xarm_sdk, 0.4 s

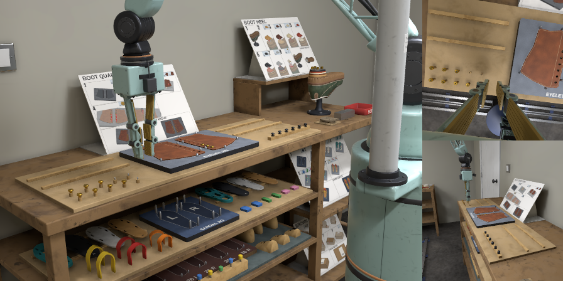R 669 261 97, 0 -2 -100, -1 -100 2, 25. Camera -433 1061 477, 69 -67 -26, -70 -71 -2
arm.set_servo_cartesian([668.7, 261.3, 97.4, 179.0, -0.3, -0.5])
arm.set_gripper_position(120)

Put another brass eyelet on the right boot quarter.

arm.set_servo_cartesian([648.2, 344.0, 75.0, 180.0, 0.0, -0.5])
